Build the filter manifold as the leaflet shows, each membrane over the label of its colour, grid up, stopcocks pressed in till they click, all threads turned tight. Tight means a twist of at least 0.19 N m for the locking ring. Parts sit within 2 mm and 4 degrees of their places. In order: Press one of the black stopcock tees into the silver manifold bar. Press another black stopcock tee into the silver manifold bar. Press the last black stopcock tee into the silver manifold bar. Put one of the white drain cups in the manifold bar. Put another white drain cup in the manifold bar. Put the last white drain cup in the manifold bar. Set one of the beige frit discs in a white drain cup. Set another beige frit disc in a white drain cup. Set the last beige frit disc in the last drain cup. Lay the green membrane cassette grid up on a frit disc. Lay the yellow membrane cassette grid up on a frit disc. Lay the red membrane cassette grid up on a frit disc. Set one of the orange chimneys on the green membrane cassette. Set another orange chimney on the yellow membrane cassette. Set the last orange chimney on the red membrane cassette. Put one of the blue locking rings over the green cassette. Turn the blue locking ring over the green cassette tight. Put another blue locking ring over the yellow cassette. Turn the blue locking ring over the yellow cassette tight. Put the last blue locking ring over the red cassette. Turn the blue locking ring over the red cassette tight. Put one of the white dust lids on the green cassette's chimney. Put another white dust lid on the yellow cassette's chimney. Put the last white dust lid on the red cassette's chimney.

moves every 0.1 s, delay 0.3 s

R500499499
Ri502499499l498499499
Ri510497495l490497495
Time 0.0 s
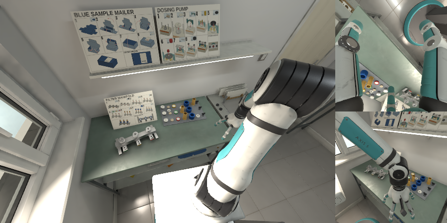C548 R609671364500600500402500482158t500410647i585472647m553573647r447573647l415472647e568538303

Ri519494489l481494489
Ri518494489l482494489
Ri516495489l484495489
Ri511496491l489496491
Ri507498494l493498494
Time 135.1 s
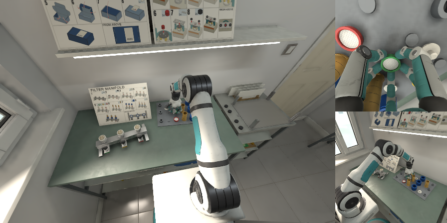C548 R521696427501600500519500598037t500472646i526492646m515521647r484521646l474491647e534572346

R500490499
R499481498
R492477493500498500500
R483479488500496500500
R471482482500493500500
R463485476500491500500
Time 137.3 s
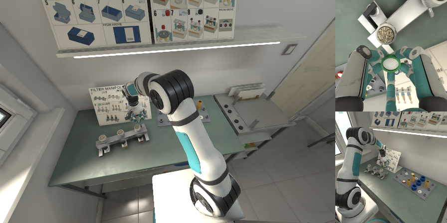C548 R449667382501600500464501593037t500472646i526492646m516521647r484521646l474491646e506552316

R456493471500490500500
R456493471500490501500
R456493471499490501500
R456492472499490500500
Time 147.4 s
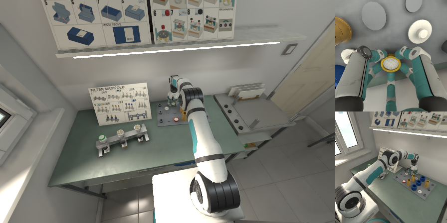C548 R518695449500600500458500591037t500473647i525492646m515521647r484522646l474492646e533594355

hold
R501489498
R499478497
R492474490501499500500
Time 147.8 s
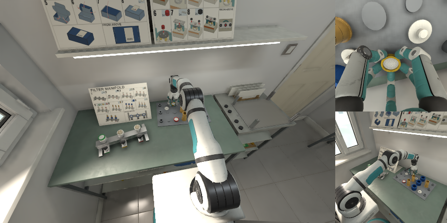C548 R518696449500600500458500591037t500473646i525492647m515521647r484522646l474492647e533594355

R483477482500497500500
R473478473500496500500
R466479467500495500500
R463479464500494500500
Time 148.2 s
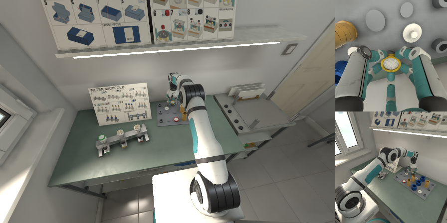C548 R515686445500600501456499590037t500473646i525492647m515521647r484522646l474492647e532584352

R462479463499494500500
R462479463499494500500
R463480463499494500500
R462483462500494500500
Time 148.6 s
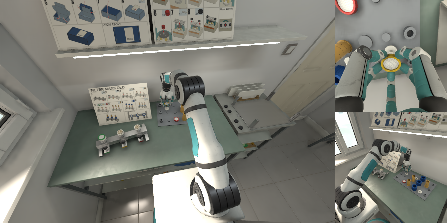C548 R499678431500600501449499586037t500473646i525492647m515521647r484522646l474492647e525569342

R461487461500494500500
R461490461499494500500
R461491461499494500500
R461492461500494501500
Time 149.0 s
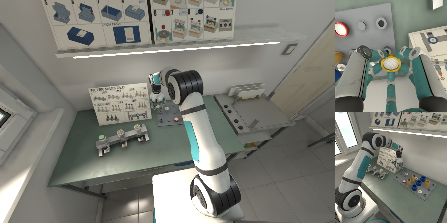C548 R482671415501600501441499581037t500473646i525492647m515521647r484522646l474492647e519559332

R461491461500494501500
R461491461499494500500
R460492461499494500500
R460492461500493501500
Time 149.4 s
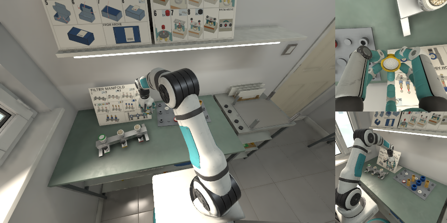C548 R467668400500600501435499576037t500473646i525492647m515521647r484522646l474492647e515555325

R461492461500493501500
R461491461499494500500
R461491462499494500500
R463492464500494500500r503495498
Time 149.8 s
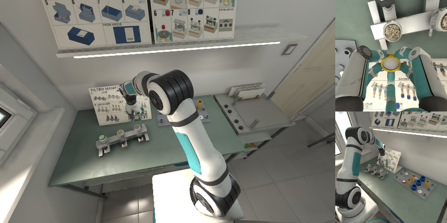C548 R449665383500600501428499569037t500473646i525492647m515521647r484522646l474492647e509552317

R467493467500495501500
R475494474500496501500l508502496
R483495482500497500500
R492497491
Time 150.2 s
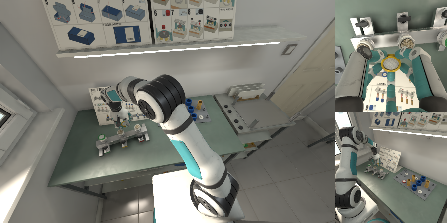C548 R432662368501600501422500562037t500473646i525492647m515521647r484522647l474492647e502551310

hold
R502499499499500501500
hold
hold
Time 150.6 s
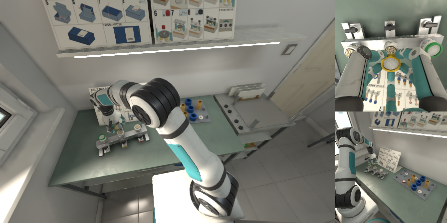C548 R426660361501600501420500560037t500473646i525492647m515521647r484522647l474491646e499552307

R501508499
R501518499
R501521499
R502517499
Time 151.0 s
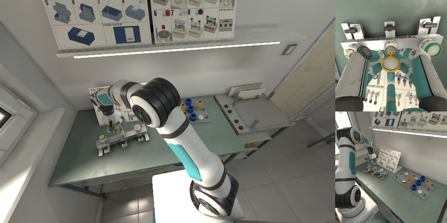C548 R426661361500600500420500560037t500473646i525492647m515521647r484522647l474491646e499551307

R502512499
R502509499
R501507499
R501506499
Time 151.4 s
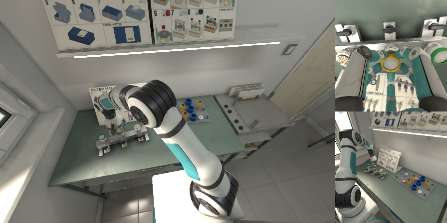C548 R426670361500600500420500560037t500473646i525492647m515521647r484522647l474491646e497555309

hold
R501499500
hold
hold
